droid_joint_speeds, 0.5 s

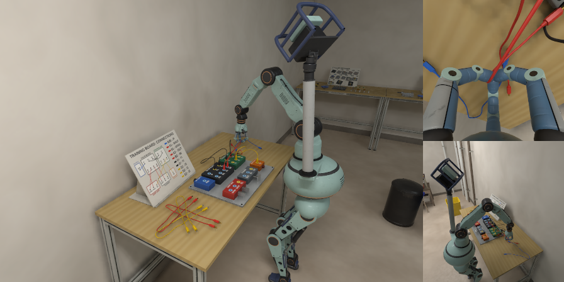R joints 17 34 103 3 36 -26, 465 -145 892, 0 0 -100, 99 12 0, 0, tips 0 -6 132, 6 3 133, -6 3 132. Torso joints 290. Base. Camera -302 1486 1661, 49 -78 -39, -85 -53 0

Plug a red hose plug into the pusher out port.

[0.00, 0.00, -0.01, 0.00, 0.00, 0.00, 1.00, 0.000, 0.000, 0.000, 0.000, 0.000, 0.000, 0.000, 0.000, 0.000, 0.000, 0.000, 0.000, 0.000]
